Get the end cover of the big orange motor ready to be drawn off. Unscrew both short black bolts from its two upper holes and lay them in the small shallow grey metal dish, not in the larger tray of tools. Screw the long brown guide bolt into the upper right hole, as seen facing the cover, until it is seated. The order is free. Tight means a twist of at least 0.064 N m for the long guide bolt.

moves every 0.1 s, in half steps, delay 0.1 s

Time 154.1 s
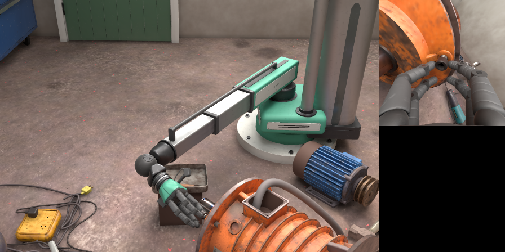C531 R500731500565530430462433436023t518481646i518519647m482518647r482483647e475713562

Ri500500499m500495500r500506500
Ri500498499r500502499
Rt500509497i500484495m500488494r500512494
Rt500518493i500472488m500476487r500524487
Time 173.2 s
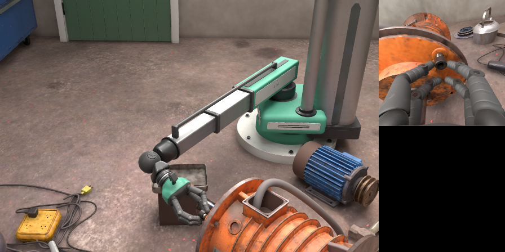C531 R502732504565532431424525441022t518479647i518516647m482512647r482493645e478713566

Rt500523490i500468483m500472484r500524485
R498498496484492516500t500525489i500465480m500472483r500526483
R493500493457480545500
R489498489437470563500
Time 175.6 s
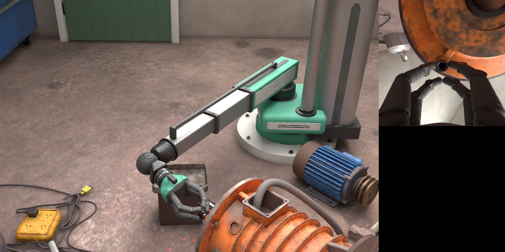C531 R502724500567518428574474563023t518481645i518520647m482510644r482493644e476713564

Rt500494501i500503499m500510502r500488502
Rt500499501i500501500m500507501r500492502
hold
R496502498516504482500t500502500r500497501
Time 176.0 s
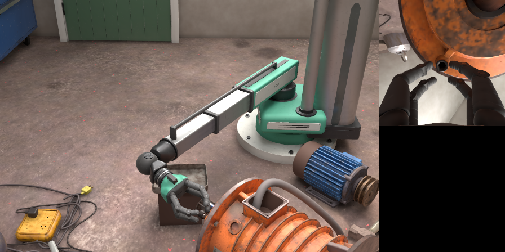C531 R502724500567518428574474563030t518476646i518522646m482520646r482480646e476713564

R489504495545512455500
R487508493565518436500
R489510495573520431500
R491512495575520431500
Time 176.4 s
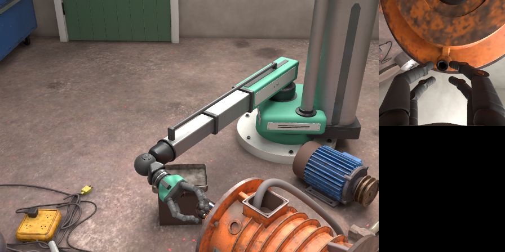C531 R500725499567519428561431538029t518478646i518522646m482522646r482478647e475713563

R494514497575522431500
R496514498575524433500
R496514502573526433500
R498514504573526433500
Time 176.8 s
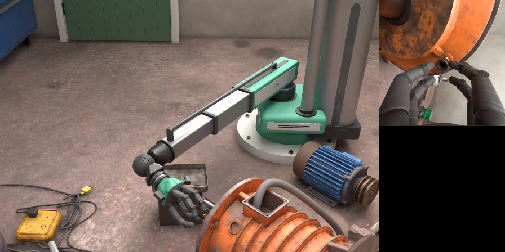C531 R499728499566525429517403482029t518478646i518522647m482522646r482478647e474713562

R501514508573528433500
R503512510573528431500
R505510509573530431500
R507510511571530432500
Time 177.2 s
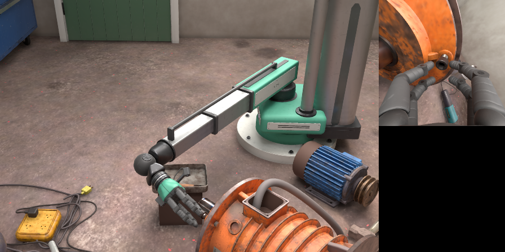C531 R499731501565529430462432437029t518478646i518522647m482522646r482478647e475713563

R509506511569532432500
R511504511569532432500
R515502508569532430500
R515498504552524444500
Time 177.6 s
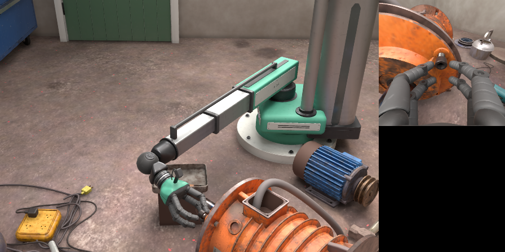C531 R501733503565532431427500432029t518478646i518522647m482522646r482481645e477713565

R510498501525512473500r500494502
Rr500490503
Rr500488504
Rr500486504
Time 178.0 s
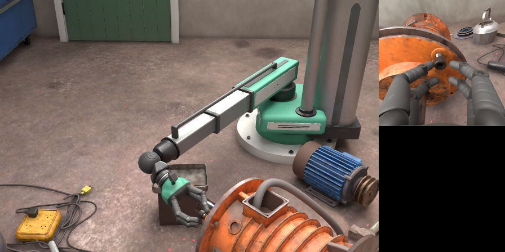C531 R502733504565532430424526441029t518478646i518522647m482522646r482485644e478713566

Rr500484505
Rr500483505
Rr500481505
Rr500480505
Rr500479505
Rr500478505
Rr500477506
Ri500495500m500496500r500495504
Rr500499503
Ri500495500m500496500r500501502
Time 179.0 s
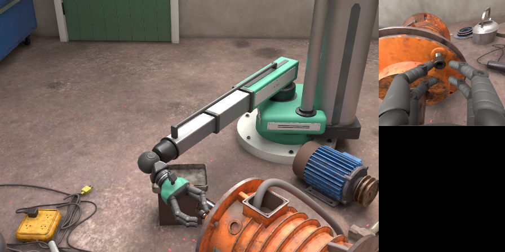C531 R502733504565532431424526441027t518477647i518520647m482520646r482484645e477713566

Ri500495500m500496500r500501502
Ri500495500m500496500r500501502
Ri500500499m500496500r500501502
Ri500501499m500496500r500501502
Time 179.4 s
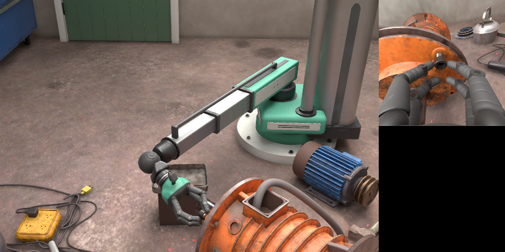C531 R502733504565532431424526441023t518478646i518517647m482516646r482490645e478713566

Rm500496500
Ri500499500m500500501r500497502
Rt500507498i500489497m500492497r500505498
Rt500516495i500477491m500481491r500516492
Rt500523490i500467483m500470482r500527484
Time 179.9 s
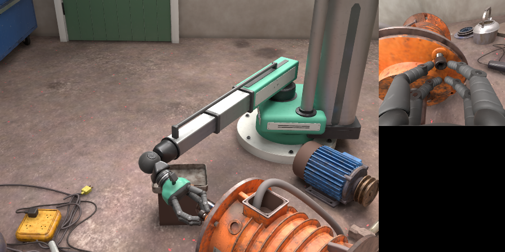C531 R502733504565532431424526441022t518479646i518517646m482512646r482493645e478713566

Rt500522490i500466481m500473483r500526483
Rt500523490i500465481m500472483r500526484
R498498496484492518500t500522490
R493498493457478545500r500526484
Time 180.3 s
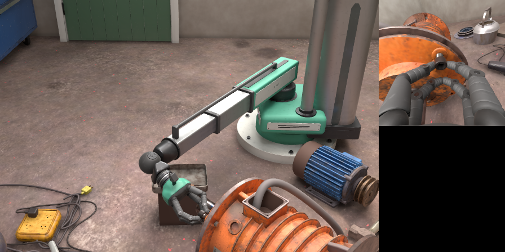C531 R503733503565532431424523440017t518483645i518515646m482507644r482497643e478713566

R491496489439470565500m500473483
R489498489431468570500
R491494489429468570500
R495492489427468571500
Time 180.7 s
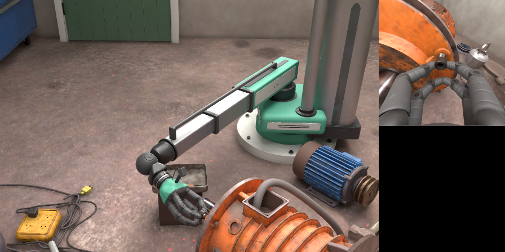C531 R500732501565531430443459429015t519483645i518514646m482507644r482497643e476713564

R497488490427468571500
R499488492427468569500
R503488494427470571500t500523489i500468483
R506488497427472571500
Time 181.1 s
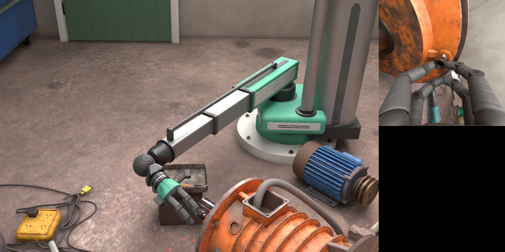C531 R499729499566526429491409459016t519482646i518513645m482507644r482497643e474713562

R508490499427472571500
R508492501425474571500
R510492503426476573500
R513494505426478573500
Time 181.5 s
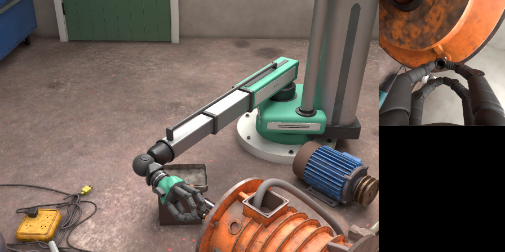C531 R499725499567520428543411515015t519483646i518514645m482507644r482497643e474713562

R513496507426480573500
R513500509426480573500
R511502505444486559500t500511496i500482493m500485493r500514493
R508504499473494529500t500499500i500500501m500499500r500501500
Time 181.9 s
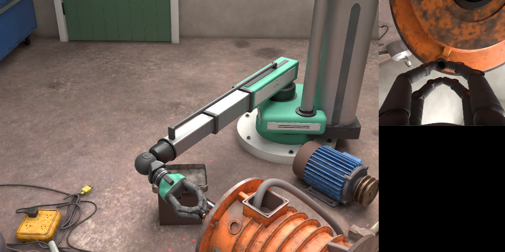C531 R502723501568517429572464560014t519483645i518513645m482507644r482497643e475713564

R504502496493500509500t500498500i500501500m500501500r500499500
Rt500497500i500501500m500502500r500498500
Rt500496500i500501499m500503499r500497499
Rt500495500i500503499m500509500r500491500
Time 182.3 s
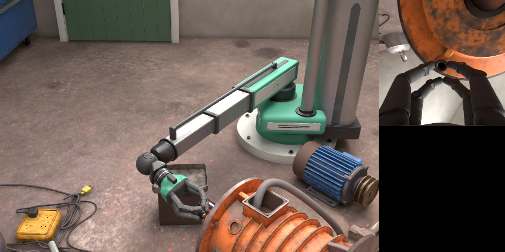C531 R502724501568517428573474563022t519480646i518518646m482509645r482494644e476713564

Rt500498501i500504500m500510501r500486502
Rm500510502r500487503
R496502498516504484500t499501501r500491502
R490504497545512457500m500504501r500495501
